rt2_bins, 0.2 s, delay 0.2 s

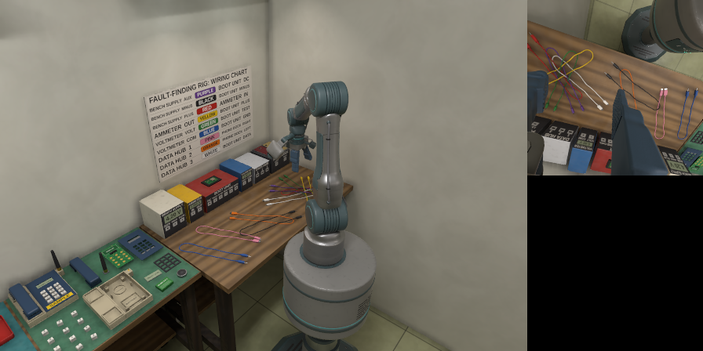R 338 -251 268, 0 0 -100, 0 100 0, 90. Base. Camera -480 944 1087, 56 -66 -51, -77 -64 -1

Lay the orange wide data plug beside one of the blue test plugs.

0 128 128 114 128 128 128 0 128 128 128
